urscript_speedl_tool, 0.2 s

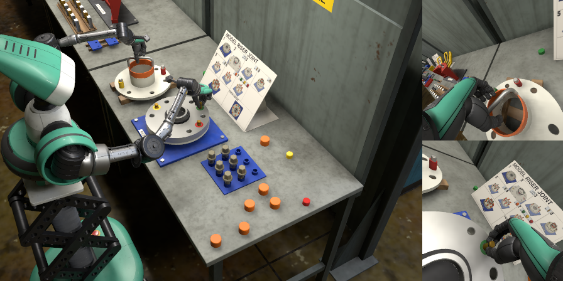R -55 1280 1544, 4 100 4, 51 -6 86, 7, tips 15 36 125, 24 58 125, 7 57 126, -10 43 56, -22 41 51. L -345 1219 1818, 0 100 0, -27 0 -96, 45, tips 15 -17 125, 21 -77 126, 4 -77 125, -12 -77 121, -28 -79 109. Base. Camera 2220, 0 70 72, 100 1 0

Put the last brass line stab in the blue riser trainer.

speedl(in_tool([0.003, -0.001, 0.024, 0.00, 0.00, 0.00]), a=5) # right
rq_move(255) # right
set_thumb([0.000, 0.000, 0.000]) # right
set_index([0.000, 0.000, 0.000]) # right
set_middle([0.000, 0.000, 0.000]) # right
set_ring([0.000, 0.000, 0.000]) # right
set_little([0.000, 0.000, 0.000]) # right
speedl(in_tool([0.002, -0.001, 0.007, 0.00, 0.00, 0.00]), a=5) # left
rq_move(135) # left
set_thumb([0.000, 0.000, 0.000]) # left
set_index([0.000, 0.000, 0.000]) # left
set_middle([0.000, 0.000, 0.000]) # left
set_ring([0.000, 0.000, 0.000]) # left
set_little([0.000, 0.000, 0.000]) # left
set_base([0.000, 0.000, 0.00])
